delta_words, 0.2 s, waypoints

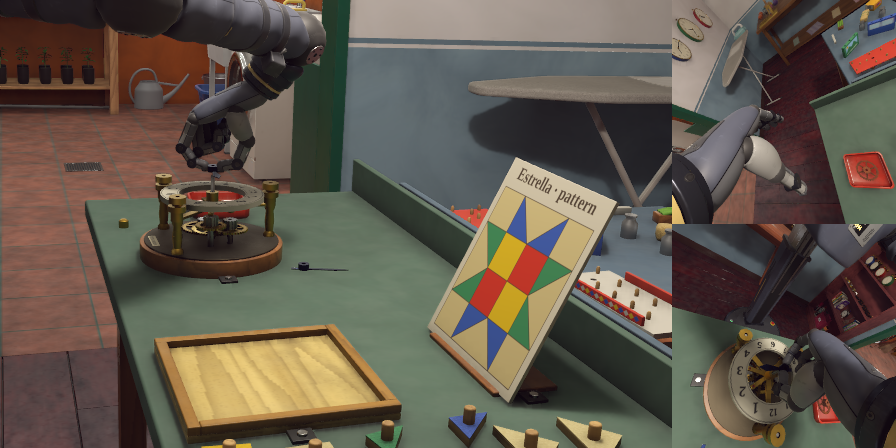R -155 312 1296, -3 100 -3, -100 -3 9, 2, tips 18 35 106, 18 60 107, 6 45 63, -10 43 56, -22 42 51. L -175 121 1622, 0 100 0, -83 0 -56, 96, tips 15 12 123, 21 -106 124, 4 -106 125, -13 -107 122, -28 -104 102. Base. Camera 1230, 1 28 96, 100 -5 0

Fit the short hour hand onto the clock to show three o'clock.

R down 3 near 1 tipleft 1 close 2t501509495i502491495m500500501r500500500l501499500 B500500500
